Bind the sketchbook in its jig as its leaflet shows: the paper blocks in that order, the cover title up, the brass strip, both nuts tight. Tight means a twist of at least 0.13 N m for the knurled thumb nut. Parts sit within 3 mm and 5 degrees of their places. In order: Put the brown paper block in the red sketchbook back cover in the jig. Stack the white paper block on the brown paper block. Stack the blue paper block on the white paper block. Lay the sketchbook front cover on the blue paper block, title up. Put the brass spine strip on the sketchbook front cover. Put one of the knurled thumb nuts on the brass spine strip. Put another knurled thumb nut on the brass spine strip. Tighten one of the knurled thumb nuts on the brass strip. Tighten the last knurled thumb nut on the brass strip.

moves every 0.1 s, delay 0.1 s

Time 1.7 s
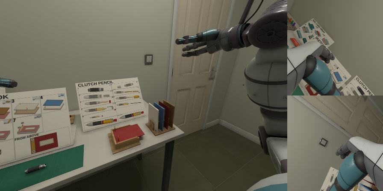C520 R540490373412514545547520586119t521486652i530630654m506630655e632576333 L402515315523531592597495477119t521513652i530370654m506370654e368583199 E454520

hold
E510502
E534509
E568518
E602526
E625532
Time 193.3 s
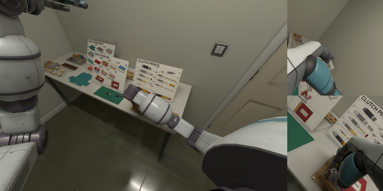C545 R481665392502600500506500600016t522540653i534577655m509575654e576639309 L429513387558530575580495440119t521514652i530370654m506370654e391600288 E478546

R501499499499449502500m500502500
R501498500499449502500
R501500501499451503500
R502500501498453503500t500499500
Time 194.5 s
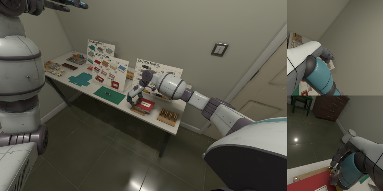C545 R483664392500600500407500463022t522537653i533579655m509580655e591610335 L429513387558531576580495440119t521514652i530370654m506370654e391599288 E478546

R499502500499448499500
R499501500499449498500
R498500500499461498500
R498500500499480498500
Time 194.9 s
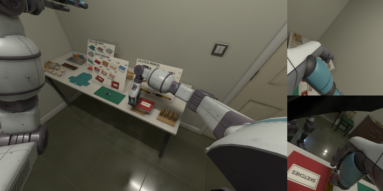C545 R482665392499600500454500411022t522537653i533579655m509580655e572605344 L429513387558530576580495440119t521514652i530370654m506370654e391599288 E478546

hold
hold
R501500500500500500500
hold
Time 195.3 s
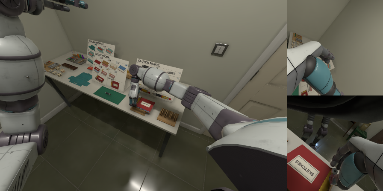C545 R482665392500600500470500405022t522537653i533579655m509580655e566603347 L429513387558530575580495440119t521514652i530370654m506370654e391599288 E478546

hold
R500500500500501500500t500501501i500498500m500497500
R500500500500502500500t500504501i500495500m500494500
R500500500500502500500t500504500i500495500
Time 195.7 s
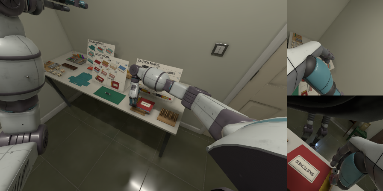C545 R482665392500600500470500405022t522537653i533579655m509579655e567603346 L429513387558530575580495440119t521514652i530370654m506370654e392599288 E478546

R500500500500505500500t500502500i500499500m500499500
R500500499500521500500t500508498i500497499m500497498
R501501499500539500500t501512497i499495499m500495498e537511484
R502501499500549500500i499495499m500494498
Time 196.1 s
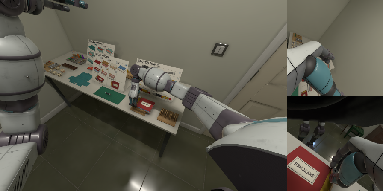C545 R482665392501600500452500412013t521541653i534574654m509574654e574606343 L429513387558530575580495440119t521514652i530370654m506370654e392600288 E478546

R502499499501551501500t502512496i499495498
R501500498501551501500t502511497i499494498m499494498
R501500499501551502500t502509497i499495498m499496498
R500500499501549502500
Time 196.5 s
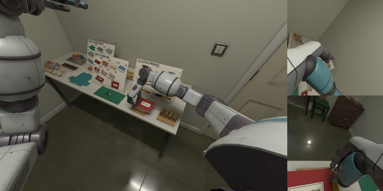C545 R482665392502600500410502456010t520543653i533573654m509573654e587610336 L429513387558530575580495440119t521514652i530370654m506370654e391600288 E478546

R500500499501546502500t502508498i499496499
R500500499501544501500t503508498
R500500499501544501500t503509498
R499500499501545501500
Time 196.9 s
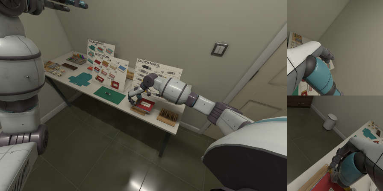C545 R482666392501600499402502520010t520543653i533574654m508573654e600614327 L429513387558530575580495440119t521514652i530370654m506370654e391600288 E478546

R499500499502546501500
R499500499502547500500t502507498
R499500499502548500500m500497499
R498500500501550499500t502506498
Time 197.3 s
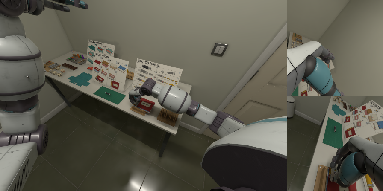C545 R482666391500600498433501574010t521543653i533574655m508573654e600623318 L429513387558530575580495440119t521514652i530370654m506370654e391600288 E478546

R498500500501551499500m500498499
R498500500501552498500
R499500500501552498500t502507498
R499500500501551498500t502509498m500497499e435519494
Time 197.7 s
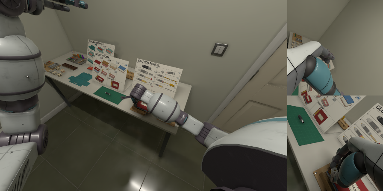C545 R482666391498600498496502600011t521542653i533574655m508573654e582637310 L429513387558530576580495440119t521514652i530370654m506370654e391599288 E478546

R499500500501551498500i499495498
R499500500501545497500t502510497
R499500500500528497500t502510497
R499500500
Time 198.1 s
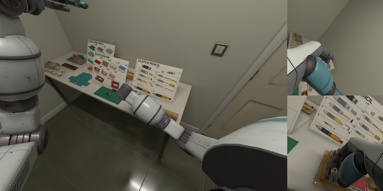C545 R482666392498600500560501580010t521542653i533573654m508572654e557644307 L429513387558530576580495440119t521514652i530370654m506370654e392599288 E478546

hold
hold
Rt502509498
R500500500500496500500t501504499i500498499m500499499
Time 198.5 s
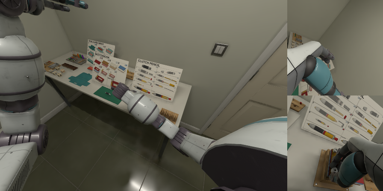C545 R481666392500600500567500574010t521543653i533574654m508572654e553644307 L429513387558530576580495440119t521514652i530370654m506370654e391599288 E478546

R500499500500479500500t500499500i500501500m500501500e530496503
R501498500500461500500
R503497500500451500500t500499500m500501500
R502498499499449501500t500499500i500501500m500501500e567482507
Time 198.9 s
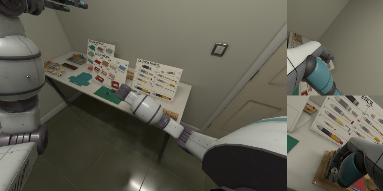C545 R482665392501600500545500589013t521541653i534575654m508574654e563642309 L429513388558530575580495440119t521514652i530370654m506370654e392600288 E478546

R501499499499448502500t500499500i500502500m500502500
R501499500499448502500t500497500i500503500m500503500
R501499500499449502500i500503500
R501498500499449502500i500502500m500502500
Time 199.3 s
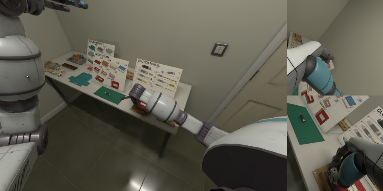C545 R482665391502600500475501597016t521540653i533577654m508576654e587633313 L429513388558530575580495440119t521514652i530370654m506370654e391600288 E478546

R501499500499450503500m500502500
R502499502498452503500t500499500
R502500502498454502500
R501499502498456502500
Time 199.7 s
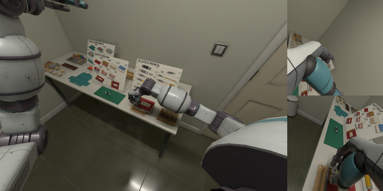C545 R482665391502600500419502559020t521538653i533579654m508578654e601620321 L429513388558530576580495440119t521514652i530370654m506370654e391600288 E478546

R500499501498456502500m501501500
R499499501498456501500
R499499501499454501500
R499499501499452501500
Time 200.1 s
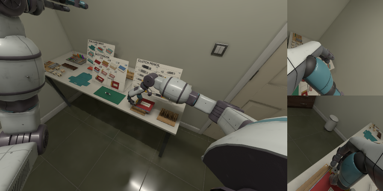C545 R482665392501600500400501502021t521537653i533579654m509579654e599611330 L429513388558530576580495440119t521514652i530370654m506370654e391600288 E478546

R499499501498450500500
R498499501498449499500
R498500501499449499500
R498502500499449499500
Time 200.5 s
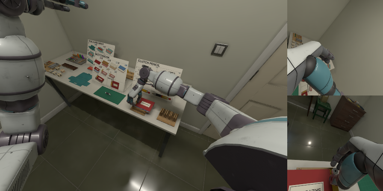C545 R482665392499600500427500431022t521537653i533579654m509579654e579606342 L429513388558531576580495440119t521514652i530370654m506370654e391599288 E478546

R498502500499454499500
R498500500499472498500
hold
R501499500500498499500
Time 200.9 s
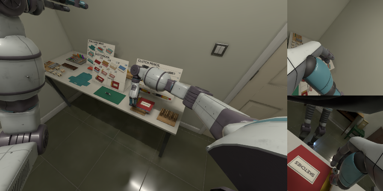C545 R482665392499600500469499405022t521537653i533579654m509579654e568603347 L429513388558530576580495440119t521514652i530370654m506370654e392599288 E478546

hold
R500500500
hold
hold
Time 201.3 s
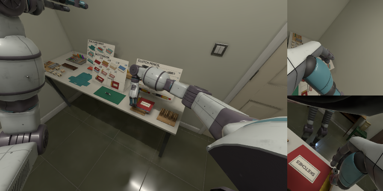C545 R482665392500600500470500404022t521537653i533579654m509579654e567602347 L429513388558530576580495440119t521514652i530370654m506370654e391600288 E478546

R500500500500501499500t500502500i500498500m500499500
R500500500500502499500t500504500i500496500m500496500
R500501500500503500500i500496500
R500501500500506500500t500504500i500496500m500496500
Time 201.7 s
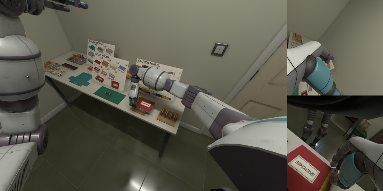C545 R482665392501600500469500405019t521539653i534577654m509578654e567602347 L429513387558530575580495440119t521514652i530370654m506370654e391600288 E478546

R501501499500521500500t500501500i500499500m499500500
R501500499500538500500t501510497i499496498m499497498
R502500499500548501500t502519494i499492497m499493497e548515478
R502499499501551501500t503522492i499491496m500492496
